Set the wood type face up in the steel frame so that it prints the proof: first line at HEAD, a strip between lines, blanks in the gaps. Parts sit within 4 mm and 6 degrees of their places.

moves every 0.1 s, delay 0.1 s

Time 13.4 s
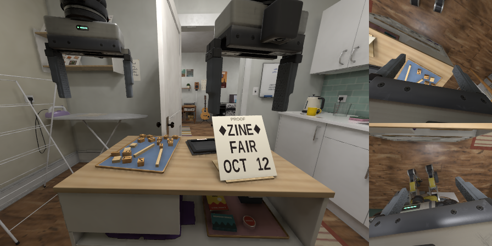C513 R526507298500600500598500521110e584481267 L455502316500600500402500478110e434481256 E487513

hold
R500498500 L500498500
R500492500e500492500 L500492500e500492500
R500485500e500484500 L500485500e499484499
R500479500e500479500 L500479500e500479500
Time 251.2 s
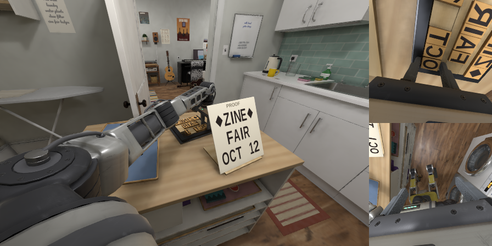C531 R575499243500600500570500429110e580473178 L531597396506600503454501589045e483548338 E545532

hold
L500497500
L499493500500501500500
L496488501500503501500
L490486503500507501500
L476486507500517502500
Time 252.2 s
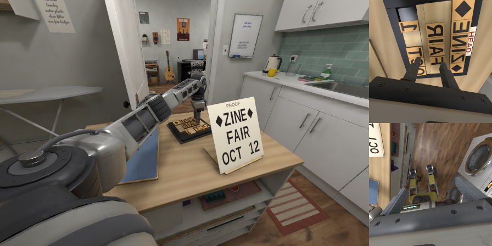C531 R575499243500600500570500429110e580473178 L514589401501600500493500600045e475544341 E545532

L433500519502549506500
L434501519503549506500
L434502519504549506500
L434503519505548505500
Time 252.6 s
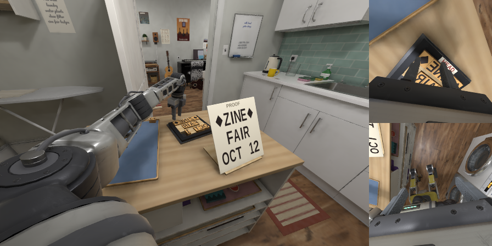C531 R575499243500600500570500429110e580473178 L486589409494600505561500579045e458543342 E545532

L436504518506547503500
L443504516506542502500
L453504514505535502500
L471503509503523501500
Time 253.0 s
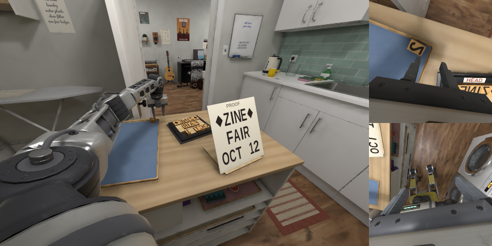C531 R575499243500600500570500429110e580473178 L458591417496598517597500523045e440543338 E545532

L486502504501511500500
L495501502501504500500
hold
hold
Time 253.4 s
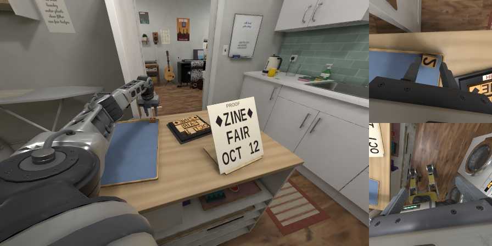C531 R575499243500600500570500429110e580473178 L450591420500598521600500501045e437543337 E545532

L500500500
L500501500500500500507
L500504499
L500507499
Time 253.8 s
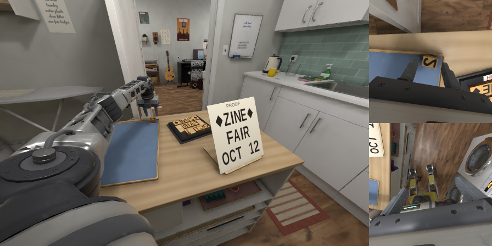C531 R575499243500600500570500429110e580473178 L450592420500598521600500501052e437543337 E545532

L500510499
L500512499
L500510500
L500507500
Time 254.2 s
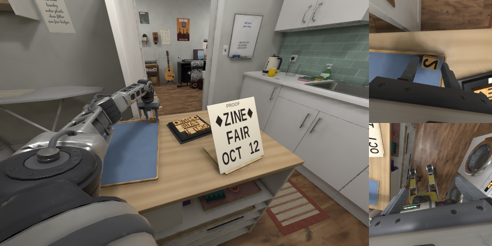C531 R575499243500600500570500429110e580473178 L450596419500598521600500501052e436544337 E545532

L500504500
hold
hold
hold
L501500500500500500481
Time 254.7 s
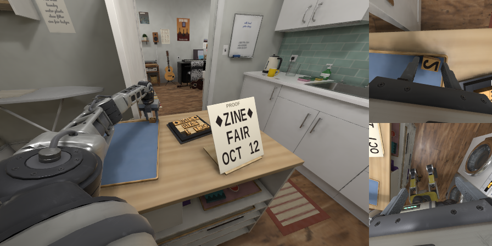C531 R575499243500600500570500429110e580473178 L450598419500598521600500501052e436545337 E545532

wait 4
L500500500500500500494
hold
hold
L500495500
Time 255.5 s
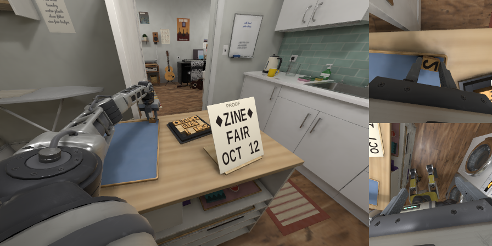C531 R575499243500600500570500429110e580473178 L450598419500598521600500501039e436545337 E545532

L500490500
L500484499
L504481496500503500500
L517480487500511500500
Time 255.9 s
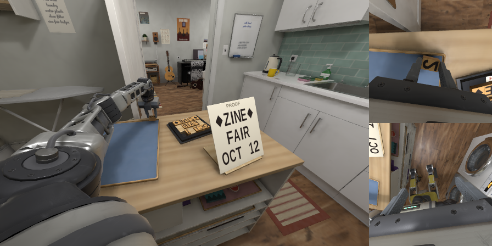C531 R575499243500600500570500429110e580473178 L450593419500598521600500500039e436544337 E545532

L532483475499520500500
L546490463499529500500
L556497455499536500500
L560502452499538500500
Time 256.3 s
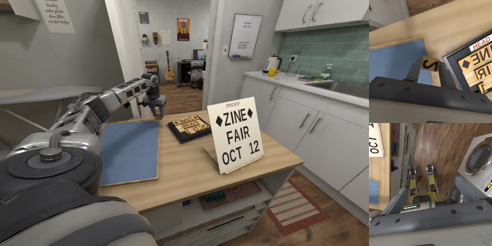C531 R575499243500600500570500429110e580473178 L466587407506598520594501467039e428542334 E545532

L561504452499538499500
L559505453499537499500
L554505457499535499500
L540504469499525499500
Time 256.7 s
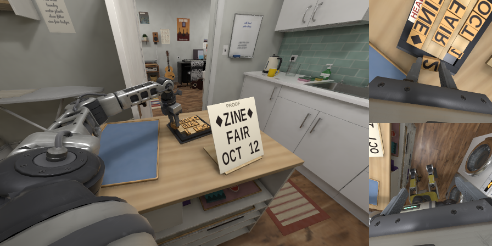C531 R575499243500600500570500429110e580473178 L491588387516598513562501422039e427543333 E545532

L523503482500514500500
L510502492500507500500
hold
hold
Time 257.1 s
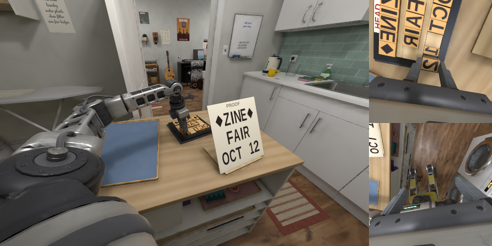C531 R575499243500600500570500429110e580473178 L500589380518598510546500411039e430545334 E545532

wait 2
L500501500
L500503500
L500504500500499500500
L500505500
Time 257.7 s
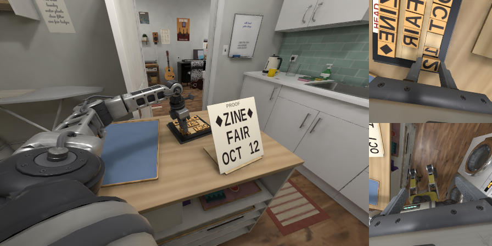C531 R575499243500600500570500429110e580473178 L500590380518598510546500411039e430545334 E545532

L500506500
L500506500
L500504500
L500503500
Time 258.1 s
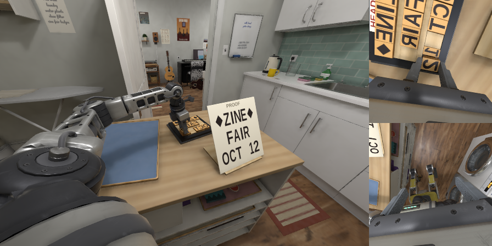C531 R575499243500600500570500429110e580473178 L500592380518598510546500411039e430546334 E545532

L501502501
L503501503
L504500504
L503499503
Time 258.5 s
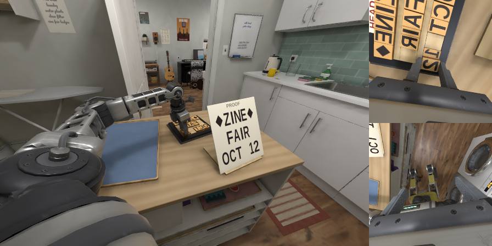C531 R575499243500600500570500429110e580473178 L500593380518598510546500411039e431546334 E545532

L502499502
L501501501
L500504500
L500506500
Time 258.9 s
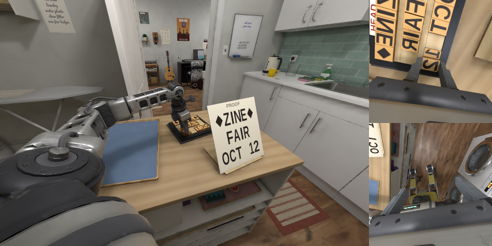C531 R575499243500600500570500429110e580473178 L501593381518598510546500411039e432547335 E545532

L500507500
L500506500
L500505500
L500503500
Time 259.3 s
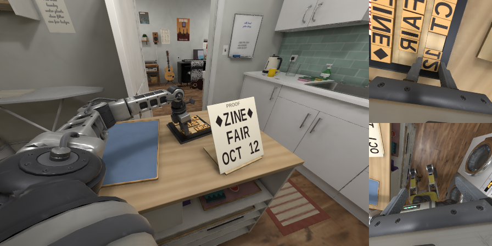C531 R575499243500600500570500429110e580473178 L501596381518598510546500411039e432547335 E545532

L500502500
hold
hold
L500501500500500500510
L500500500500500500506
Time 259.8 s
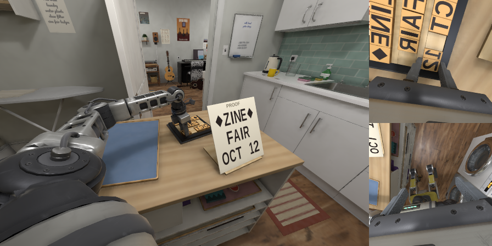C531 R575499243500600500570500429110e580473178 L501597381518598510546500411039e432547335 E545532

L500500500
hold
hold
hold
L500490500
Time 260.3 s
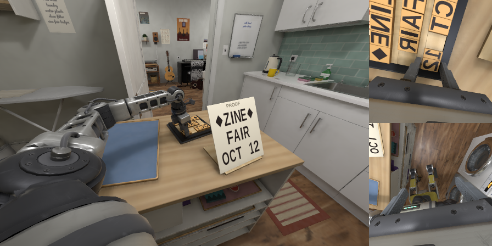C531 R575499243500600500570500429110e580473178 L501597381518598510546500411045e432547335 E545532

L500477500
L499463500
L496454499
L485453496499500502500
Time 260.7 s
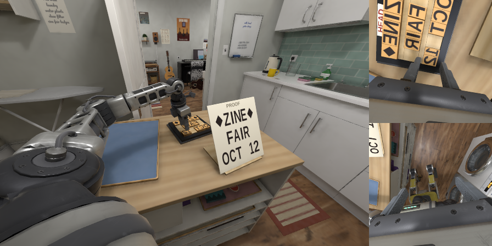C531 R575499243500600500570500429110e580473178 L501585381519598510546500411045e432545335 E545532

L472458493498500504500
L459472491497500505500
L451487489496500506500
L448496488496500507500
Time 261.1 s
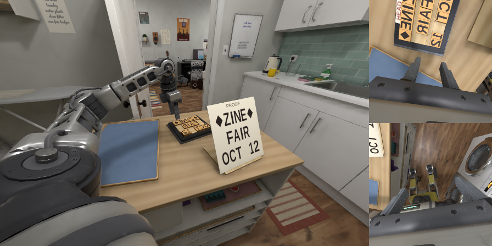C531 R575499243500600500570500429110e580473178 L487570378513599507547500412045e427540333 E545532

L448499488496500507500
L450500488496500506500
L454500489497500506500
L467500492498500505500
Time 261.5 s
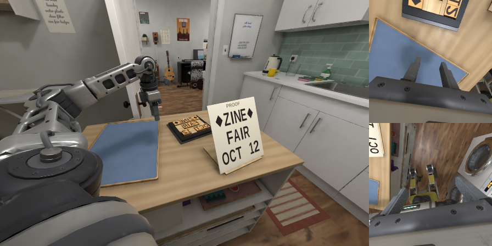C531 R575499243500600500570500429110e580473178 L465569373504600502547500411045e414535325 E545532

L481500495
L492501498499500501500
hold
L500500500
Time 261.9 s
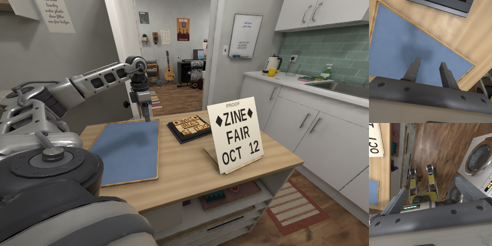C531 R575499243500600500570500429110e580473178 L457569371500600500546500411045e409532320 E545532

hold
hold
hold
hold
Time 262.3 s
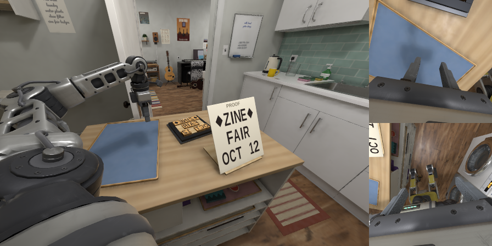C531 R575499243500600500570500429110e580473178 L457569371500600500546500411045e409532320 E545532

hold
hold
hold
hold
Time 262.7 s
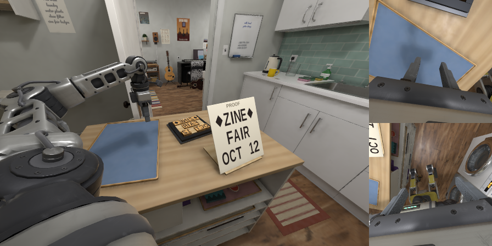C531 R575499243500600500570500429110e580473178 L457569371500600500547500411045e409532320 E545532

done
